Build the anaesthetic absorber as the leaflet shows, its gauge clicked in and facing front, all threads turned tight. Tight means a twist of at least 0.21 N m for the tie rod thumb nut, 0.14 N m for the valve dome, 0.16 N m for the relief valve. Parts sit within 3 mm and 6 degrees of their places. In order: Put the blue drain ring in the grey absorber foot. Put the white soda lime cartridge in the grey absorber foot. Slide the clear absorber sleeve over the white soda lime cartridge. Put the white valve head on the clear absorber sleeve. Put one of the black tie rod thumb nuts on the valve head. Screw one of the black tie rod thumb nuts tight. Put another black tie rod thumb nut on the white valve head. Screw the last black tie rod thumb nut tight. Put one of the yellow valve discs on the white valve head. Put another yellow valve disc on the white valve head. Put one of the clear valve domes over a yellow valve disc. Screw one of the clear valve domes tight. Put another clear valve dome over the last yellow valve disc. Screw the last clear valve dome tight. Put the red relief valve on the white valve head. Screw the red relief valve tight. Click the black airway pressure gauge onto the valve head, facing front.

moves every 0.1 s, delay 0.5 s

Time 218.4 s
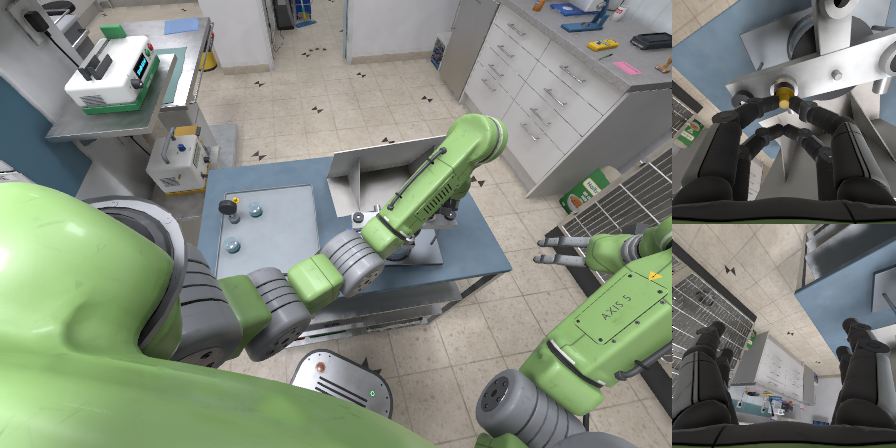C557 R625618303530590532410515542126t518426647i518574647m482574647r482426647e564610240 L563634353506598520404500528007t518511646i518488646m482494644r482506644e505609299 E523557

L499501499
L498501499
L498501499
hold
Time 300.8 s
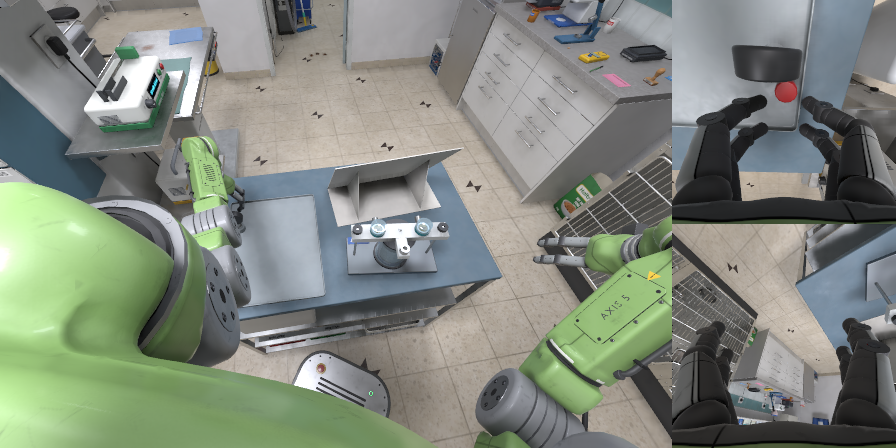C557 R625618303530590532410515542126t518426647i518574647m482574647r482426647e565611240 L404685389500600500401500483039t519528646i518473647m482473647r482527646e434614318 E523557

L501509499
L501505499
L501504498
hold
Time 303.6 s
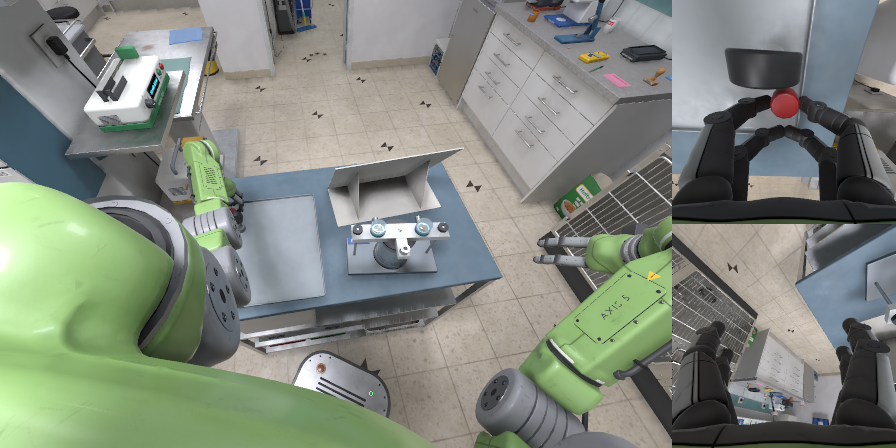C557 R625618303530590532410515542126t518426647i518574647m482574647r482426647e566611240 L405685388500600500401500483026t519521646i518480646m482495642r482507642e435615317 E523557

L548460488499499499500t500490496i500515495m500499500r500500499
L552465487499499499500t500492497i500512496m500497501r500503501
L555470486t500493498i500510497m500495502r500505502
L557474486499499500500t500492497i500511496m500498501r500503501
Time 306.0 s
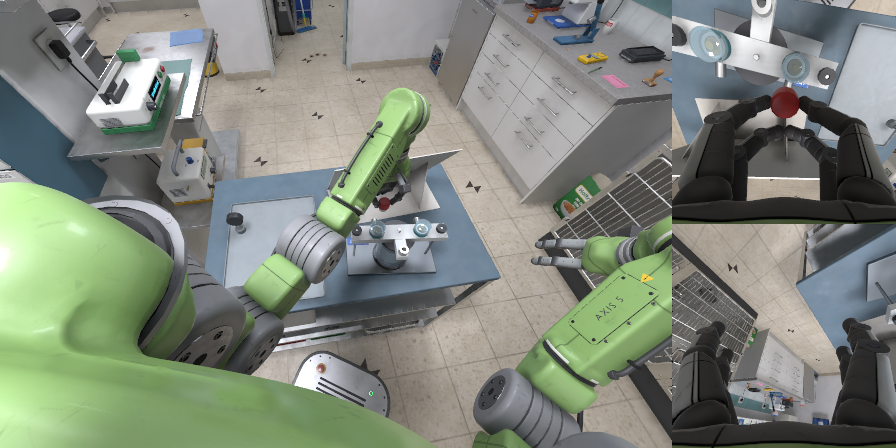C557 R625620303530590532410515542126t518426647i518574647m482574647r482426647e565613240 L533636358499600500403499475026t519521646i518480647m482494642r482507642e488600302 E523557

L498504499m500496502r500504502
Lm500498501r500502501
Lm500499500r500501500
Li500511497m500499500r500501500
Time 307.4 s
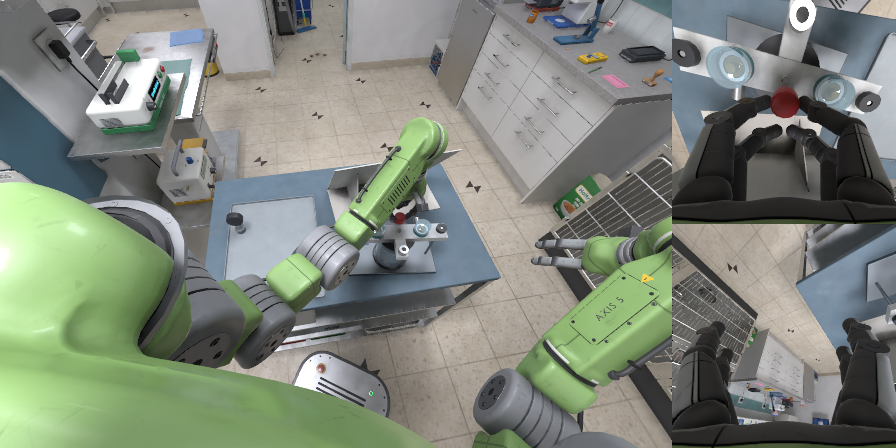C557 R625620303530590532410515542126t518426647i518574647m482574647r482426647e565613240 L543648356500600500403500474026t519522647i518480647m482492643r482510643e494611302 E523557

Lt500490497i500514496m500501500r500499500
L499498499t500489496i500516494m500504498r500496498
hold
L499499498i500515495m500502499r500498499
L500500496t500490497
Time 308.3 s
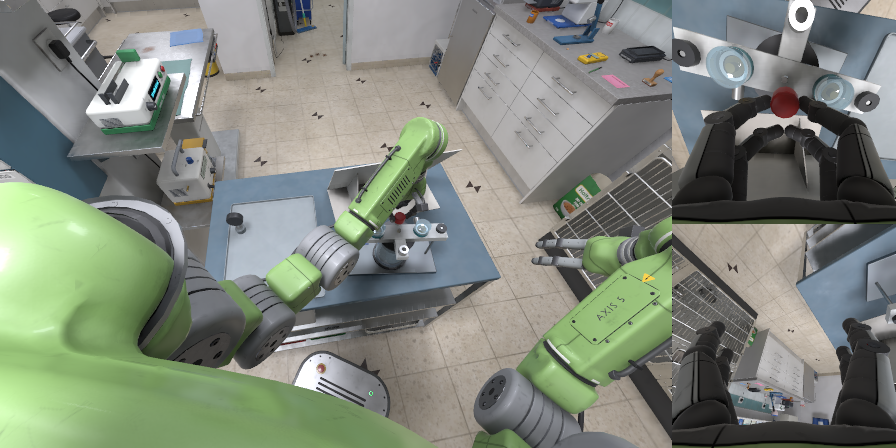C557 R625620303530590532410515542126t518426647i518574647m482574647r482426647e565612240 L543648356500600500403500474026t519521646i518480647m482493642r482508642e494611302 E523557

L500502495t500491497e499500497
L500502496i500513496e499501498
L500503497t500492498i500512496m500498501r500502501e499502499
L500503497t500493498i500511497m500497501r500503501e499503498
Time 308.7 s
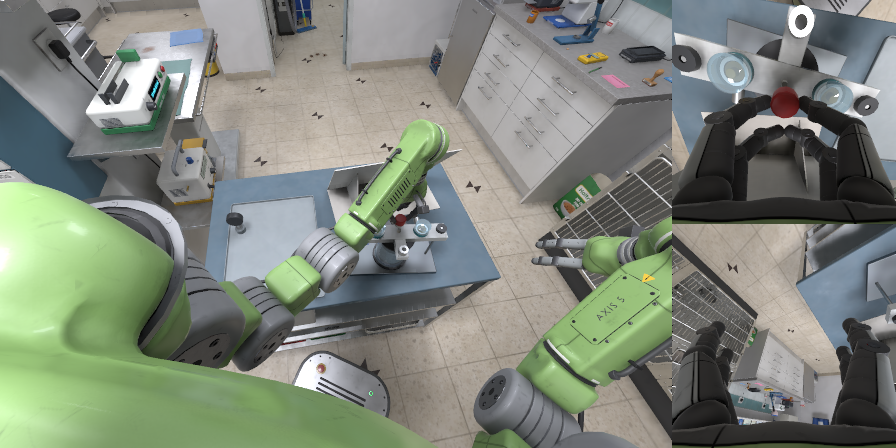C557 R625620303530590532410515542126t518426647i518574647m482574647r482426647e565613240 L544649355500600500403500474026t519522647i518480647m482493642r482508642e494611301 E523557

L499504498t500494498i500509497m500496501r500504501e499502499
L499504499t500494498i500508497m500496501r500504501e499502499
L498504499i500509497m500498501
L498504499t500491497i500513496m500502499r500498499
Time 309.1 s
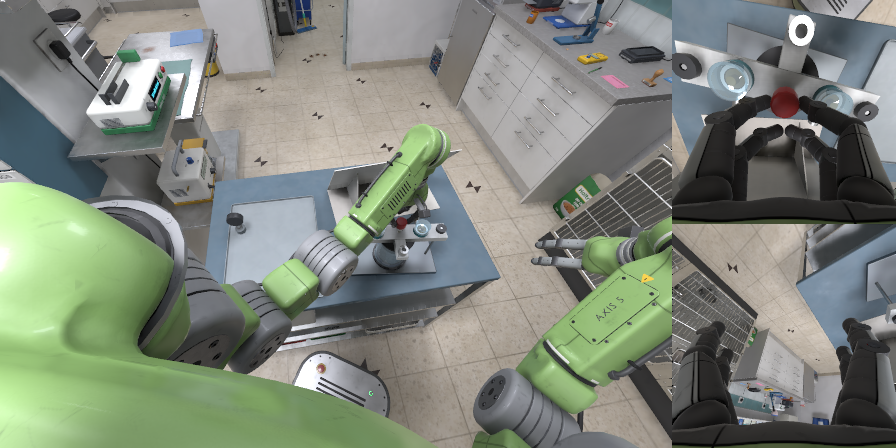C557 R625620303530590532410515542126t518426647i518574647m482574647r482426647e565613240 L544650353500600500403500474026t519522647i518480647m482492643r482509643e494611300 E523557

L499503499t500487495i500518493m500509496r500491496
L499502499t500486495i500520493m500510496r500490496
L499500500501501499500i500519493m500507497
Lt500487495i500518493m500503499r500497499
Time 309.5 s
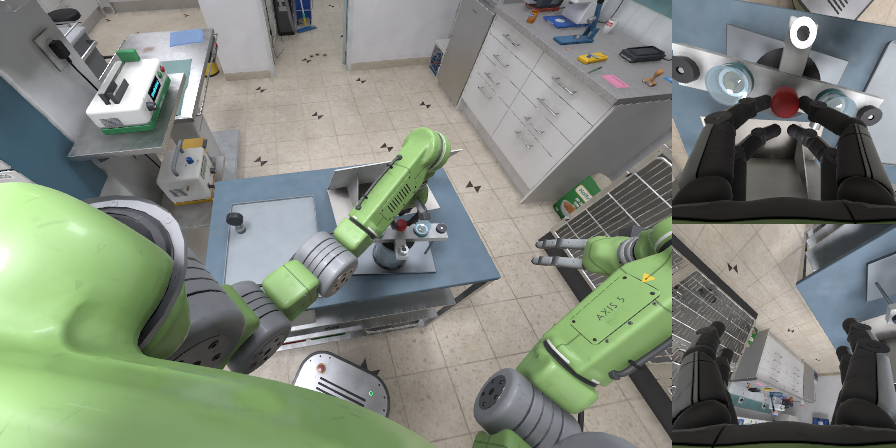C557 R625620303530590532410515542126t518426647i518574647m482574647r482426647e565612240 L545652352500600500403500474027t519522647i518479647m482489644r482513644e493611299 E523557

L499500499500500500500t500488496i500516494m500501500r500499500
Lt500489496i500515495m500499500r500500501
Li500514495m500499500r500501500
Lt500490497m500499500r500501500
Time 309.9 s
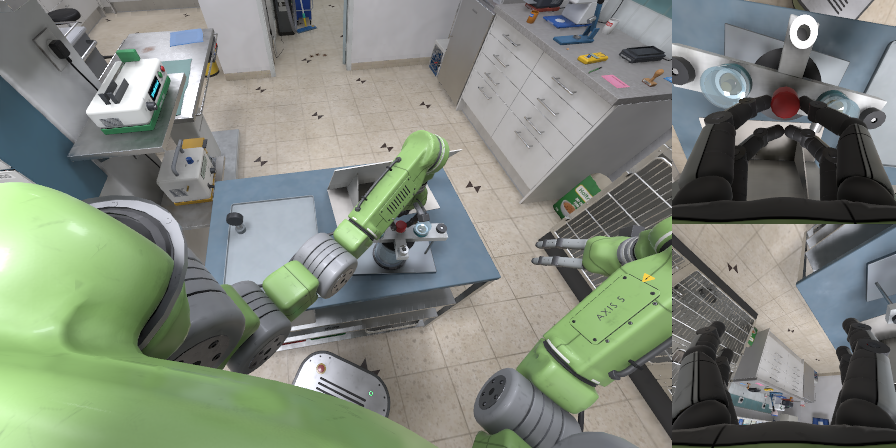C557 R625620303530590532410515542126t518426647i518574647m482574647r482426647e565612240 L545653352500600500403500474026t519522646i518480647m482494642r482508642e493612299 E523557

Lr500500499
Lt500488496i500517494m500503499r500497499
L499501500t500490497i500514495
Lt500496499i500505499m500501500r500499500
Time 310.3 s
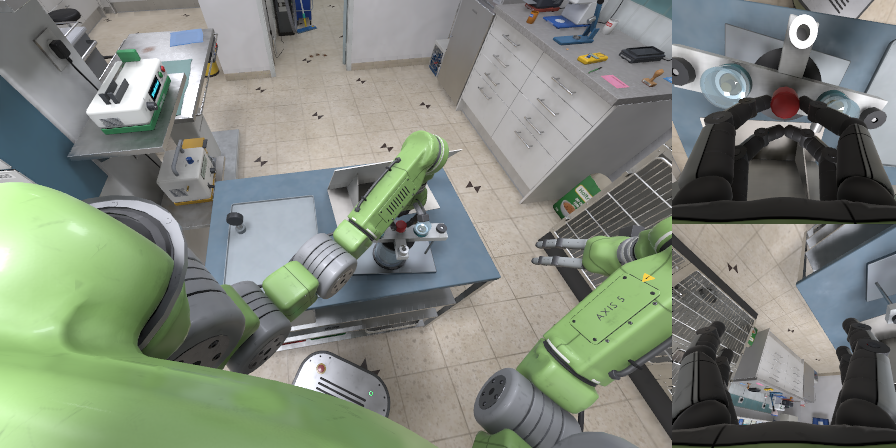C557 R625620303530590532410515542126t518426647i518574647m482574647r482426647e565612240 L545653352500600500403500475026t519522646i518480647m482494642r482508643e493613299 E523557

Lt500501500i500499500m500499500r500501500
Lt500501500i500499500m500498500r500503500
Lt500502500i500498500m500497500r500503500
Lt500502500i500498500m500496501r500504501
Lt500505500i500495500m500492501r500507501
Lt500505500i500495500m500486503r500513503
Lt500503500m500486503r500513503
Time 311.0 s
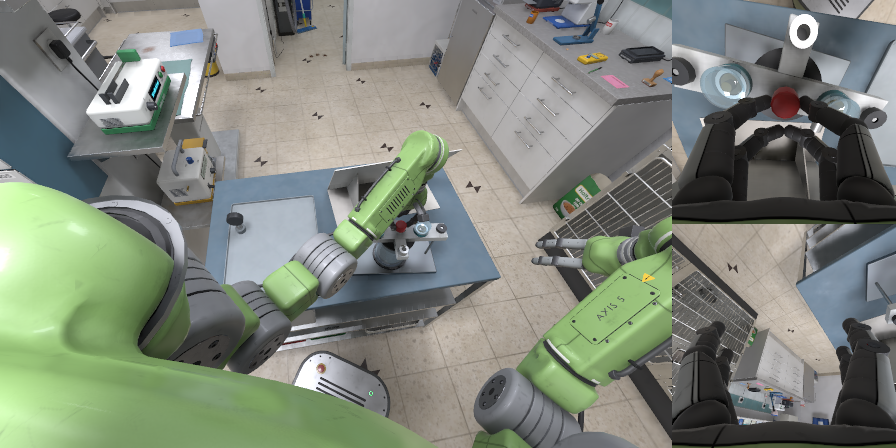C557 R625620303530590532410515542126t518426647i518574647m482574647r482426647e565612240 L545653353500600500403500475028t519523647i518479647m482493642r482508642e493613299 E523557

Lt500499500m500489503r500510503
Lr500506502
L499499496m500496501
L500498493r500502500
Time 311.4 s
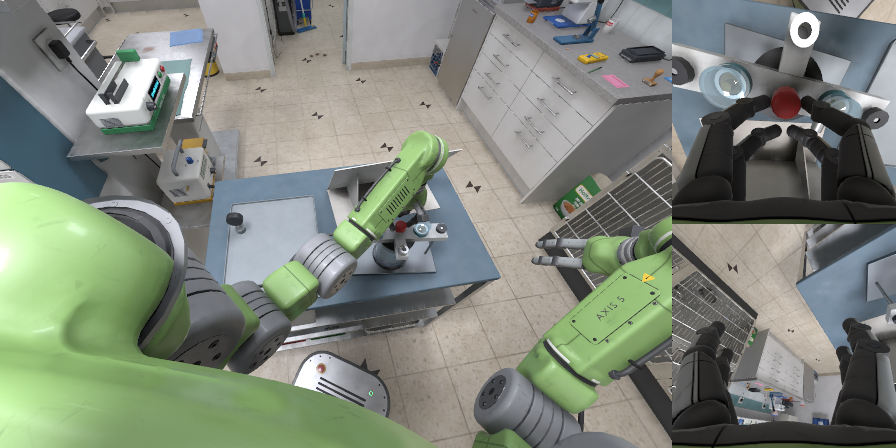C557 R625620303530590532410515542126t518426647i518574647m482574647r482426647e565612240 L545654352500600500403500475034t519526647i518476647m482489643r482512643e493613299 E523557

L500498491
L500498491
L500498492
L500498494500498500500t500497500i500503500m500502500r500498500
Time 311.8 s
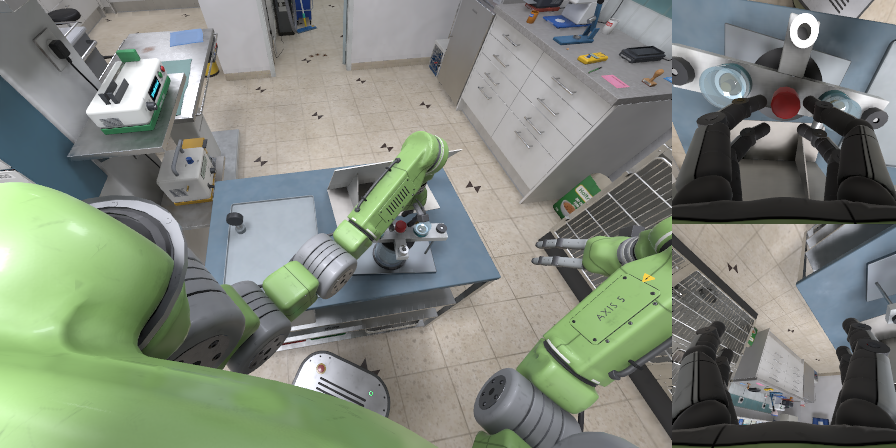C557 R625620303530590532410515542126t518426647i518574647m482574647r482426647e565612240 L545654352500600500403500475039t519528647i518473647m482475646r482525646e493613299 E523557

L500499496500483500500t500495500i500506500m500505500r500495500
L499499498500465500500t500495500e502502500
L499499500500454500500t500496500m500504500r500496500e500498500
L499499500500452500500t500496499i500506498m500505499r500495499
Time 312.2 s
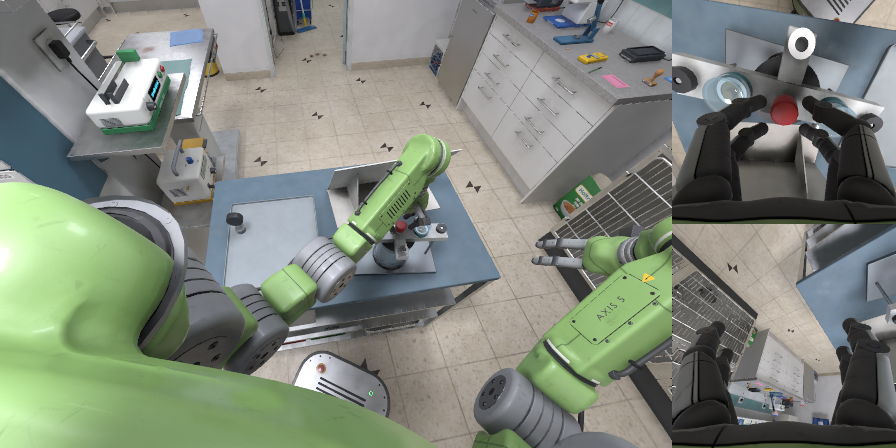C557 R625620303530590532410515542126t518426647i518574647m482574647r482426647e565612240 L545653349500600500403500475039t519527647i518473647m482473647r482527646e493613297 E523557

L498500499500452499500t500499500i500501500m500501500r500499500e500500500
L498500499500452499500
L498499499500452500500
L499499499500455500500i500499500
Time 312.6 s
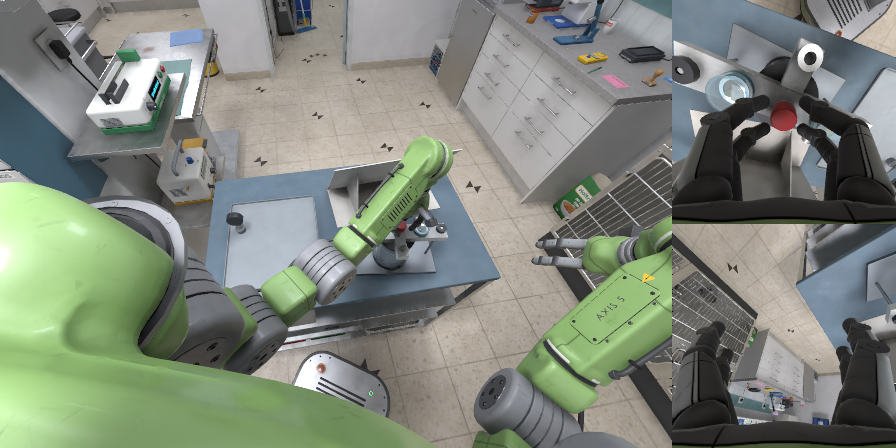C557 R625620303530590532410515542126t518426647i518574647m482574647r482426647e565612240 L546653348500600500412500452030t519523647i518477647m482476647r482524646e493614296 E523557

L499499499500470500500
hold
L499500499500498500500
L499500499t500498500i500502500m500502500r500498500
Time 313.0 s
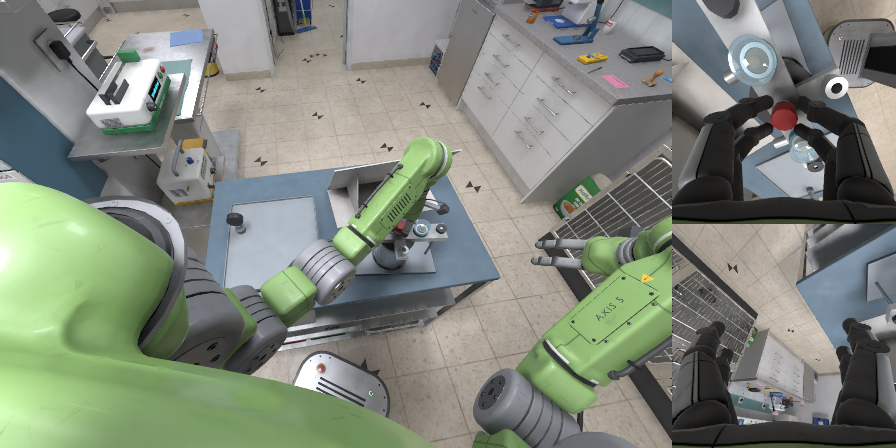C557 R625620303530590532410515542126t518426647i518574647m482574647r482426647e565613240 L545653348500600500463500407025t519521646i518480647m482479646r482521646e493614296 E523557

Lt500495500i500505500m500505500r500496500
Lt500495500r500496500
Lt500495500i500505500m500505500r500496500
Lt500495500i500505500m500505500r500496500
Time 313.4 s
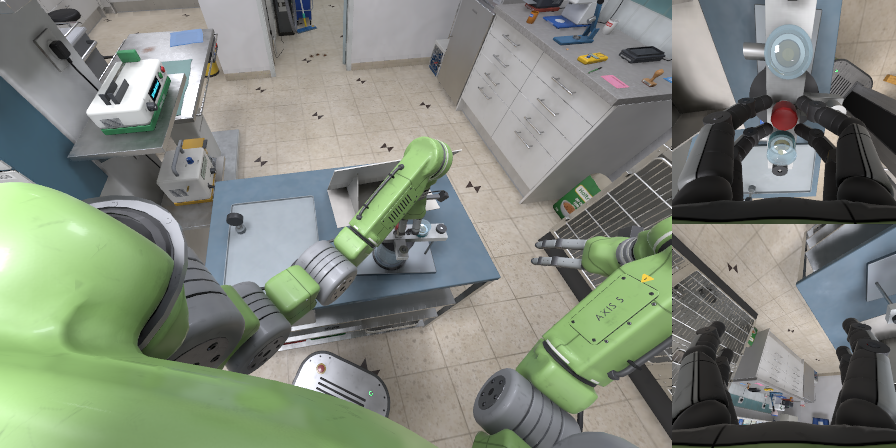C557 R625620303530590532410515542126t518426647i518574647m482574647r482426647e565613240 L546653348500600500507500400026t519521647i518479647m482479646r482521646e493616297 E523557

Lt500495500i500505500m500505500r500496500
Lt500496500i500505500m500505500r500496500
Lm500501500r500496500
Lt500498499i500502499m500503499r500498499
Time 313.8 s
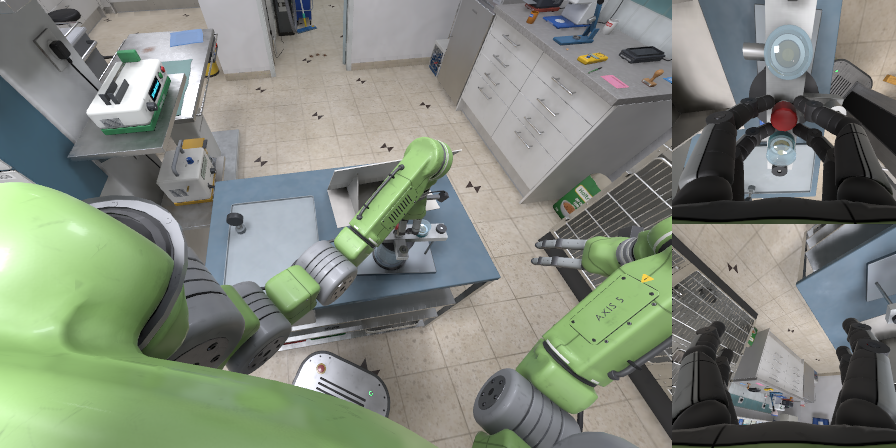C557 R625620303530590532410515542126t518426647i518574647m482574647r482426647e565613240 L546653348500600500507500400018t519517647i518483647m482482646r482518646e493616297 E523557

Lt500495498i500507497m500508497r500494498
Lt500494497i500509496m500509496r500492496
Lt500494498m500509497r500492497
hold
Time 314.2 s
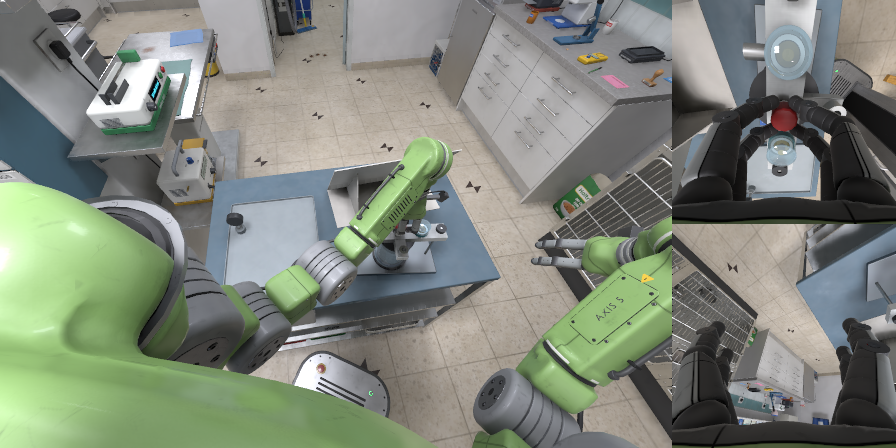C557 R625620303530590532410515542126t518426647i518574647m482574647r482426647e565613240 L546653348500600500507500400008t519512647i518488647m482487647r482514647e493616297 E523557

Lm500508497
Lm500508497
Lt499495498
hold
hold
L498499499
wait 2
L498499499500522500500
L498499499500545500500
L498499499500556500500
L498499499500557500500e498489498
L498499499500557500500
L498499499500557500500
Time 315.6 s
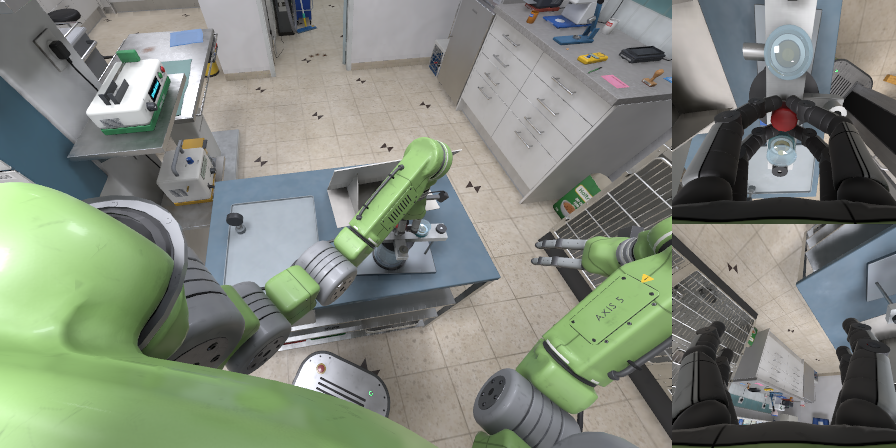C557 R625620303530590532410515542126t518426647i518574647m482574647r482426647e565613240 L545653348500600500507500400004t519509646i518490646m482489646r482512646e493616297 E523557

L498499499500557500500
L498499499500557500500
L498499499500557500500
L499499499500557500500
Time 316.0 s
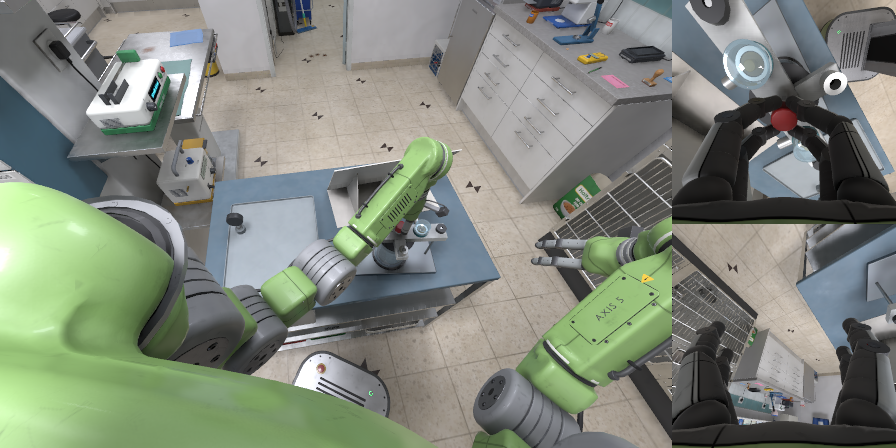C557 R625620303530590532410515542126t518426647i518574647m482574647r482426647e565613240 L545653348500600500439500420003t519509646i518490646m482489646r482512646e492613296 E523557

L499499499500557500500e498487499
L498499499500556500500
L498499500500556500500
L499499500500557500500
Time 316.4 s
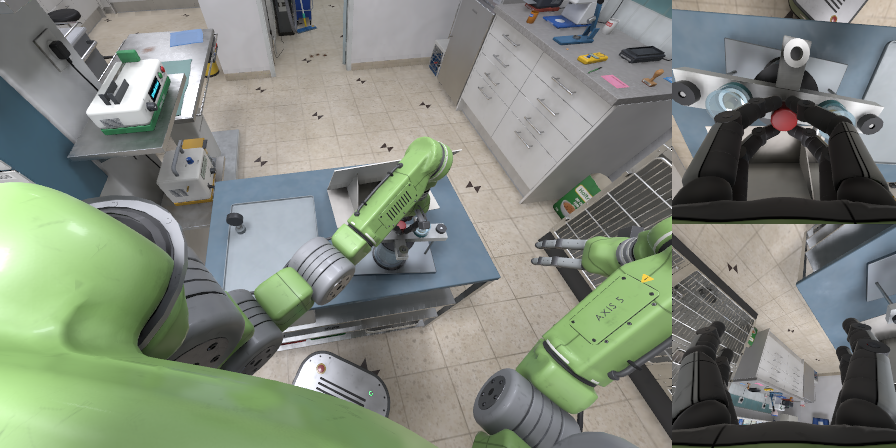C557 R625620303530590532410515542126t518426647i518574647m482574647r482426647e565613240 L545654348500600500400500491003t519509646i518490646m482489646r482512646e492610295 E523557

L499499499500557500500
L499499499500557500500
L499499500500557500500
L499499499500557500500
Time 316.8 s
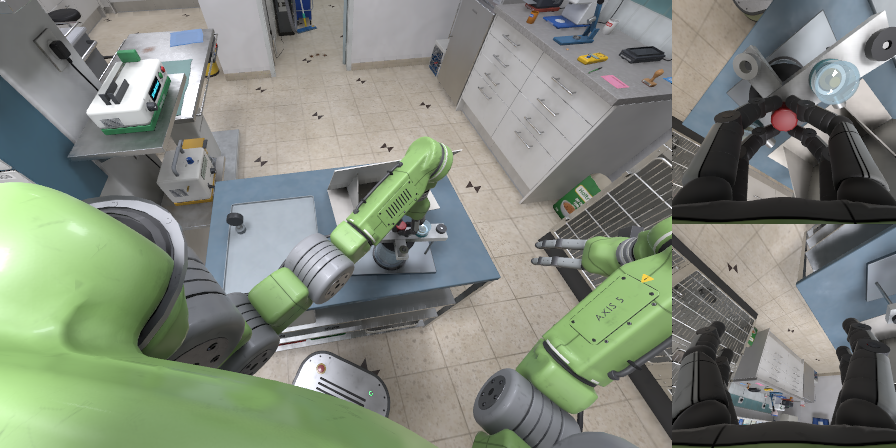C557 R625620303530590532410515542126t518426647i518574647m482574647r482426647e565613240 L546654348500600500426500567003t519509646i518490646m482489646r482512646e491605294 E523557

L499499499500557500500e499487499
L499499499500557500500
L499499499500557499500e500496500
L499498499500556499500e500503501
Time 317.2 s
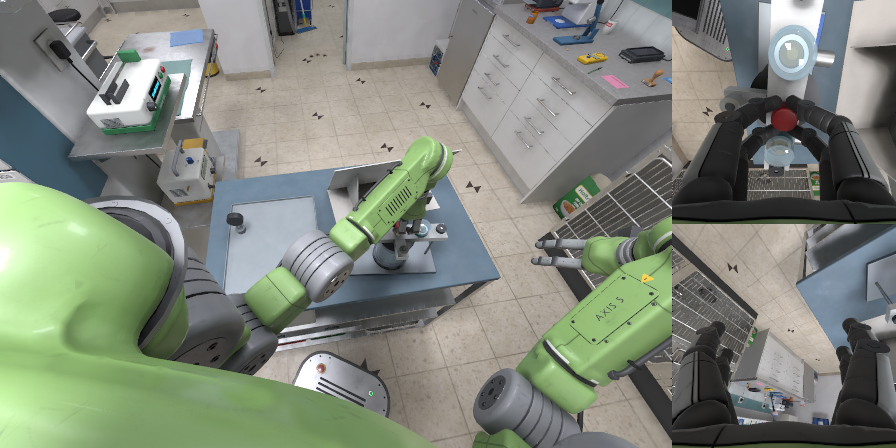C557 R625620303530590532410515542126t518426647i518574647m482574647r482426647e565613240 L546654348500600500498500600003t519509646i518490646m482489646r482512646e491601294 E523557

L499498499500556500500
Re501499501 L499499499500557500500e501501501
L499499499500557500500
L499498499500557500500
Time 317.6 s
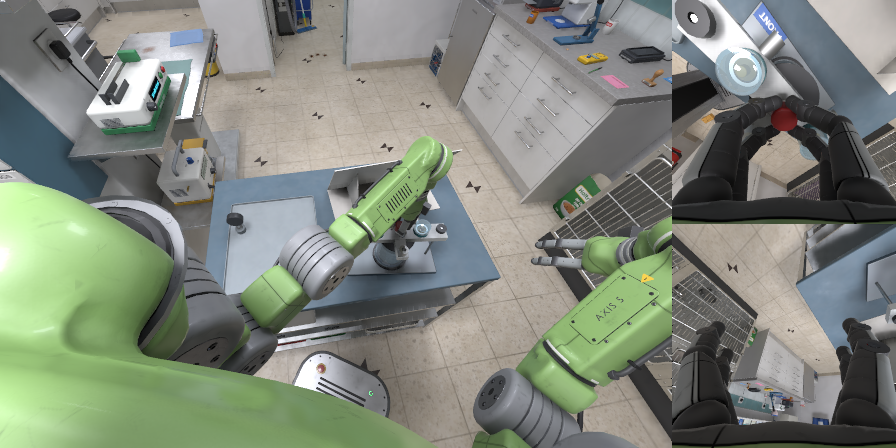C557 R625620303530590532410515542126t518426647i518574647m482574647r482426647e565613240 L546654348500600500572500569003t519509646i518490646m482489646r482512646e490597294 E523557

L499498499500557500500
L499498499500553499500
L499499498500534499500t499499499i500504498m500504498r500496499
L499499498501514500500t499506500i500496500m500497500r500503500
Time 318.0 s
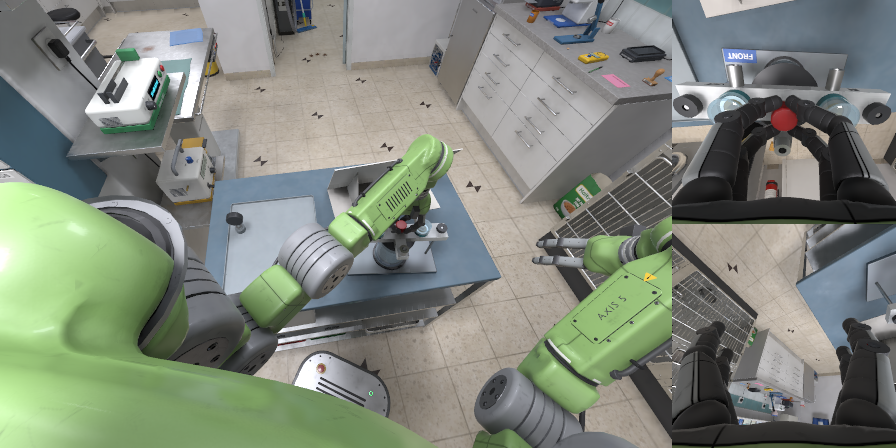C557 R625619303530590532410515542126t518426647i518574647m482574647r482426647e565612240 L546653348500600500600500494003t519509646i518490646m482489646r482512646e490596294 E523557

L499499499500504500500t499510501i500491501m500492501r500507501
L499500499500498500500t499510501i500491501m500492501r500507501
L498500499500479500500t500507500i500492500m500493500r500506500
L498500499500459500500t500502500i500497500m500497500r500503500
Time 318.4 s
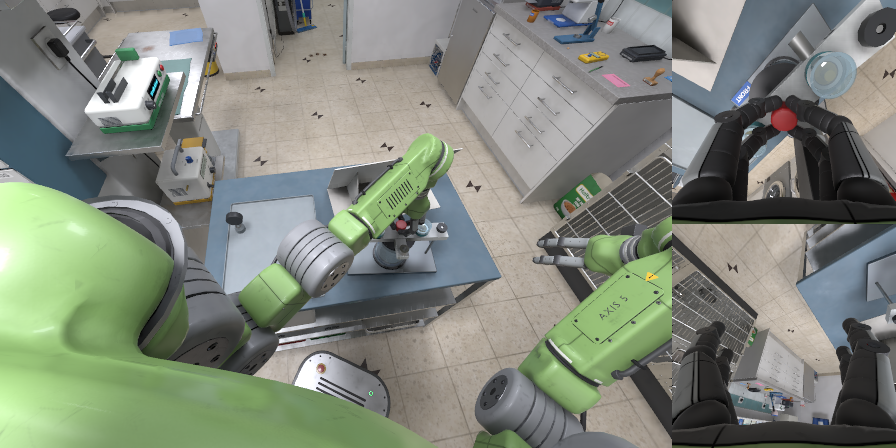C557 R625619303530590532410515542126t518426647i518574647m482574647r482426647e565611240 L546652348500600500565500424003t519509646i518490646m482489646r482512646e490593294 E523557

L498500500500449500500r500501500
L499500500500447500500m500501500
L499499499500446500500i500501500
L499499499500446500500
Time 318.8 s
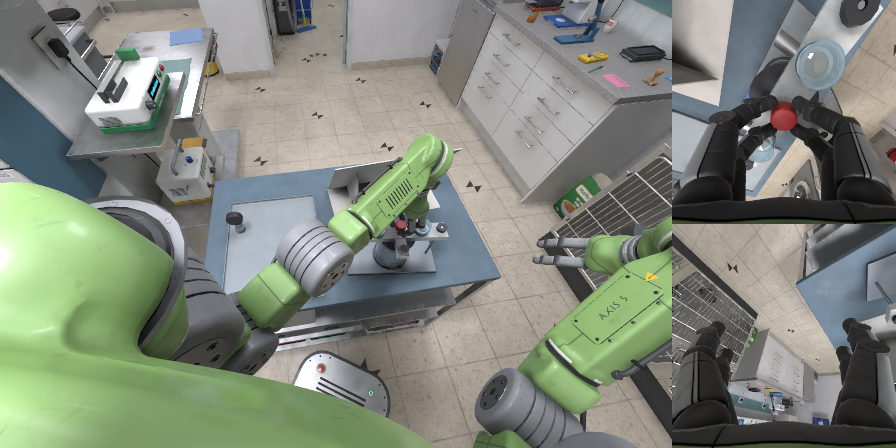C557 R625619303530590532410515542126t518426647i518574647m482574647r482426647e565612240 L546652348500600500556500417019t518518647i518483647m482483647r482517646e490592294 E523557

L498500499500447500500
L499499499500447500500
L499499499500446500500
L499499499500446500500
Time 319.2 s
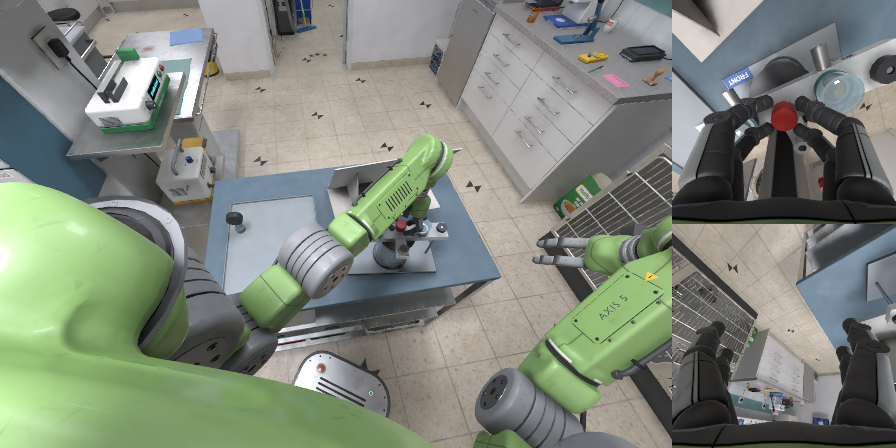C557 R625619303530590532410515542126t518426647i518574647m482574647r482426647e565612240 L546653348500600500595500469024t518520647i518480647m482480647r482520646e490596294 E523557

L498500499500447500500
L499500500500447500500
L499499500500446500500
L499499499500446500500
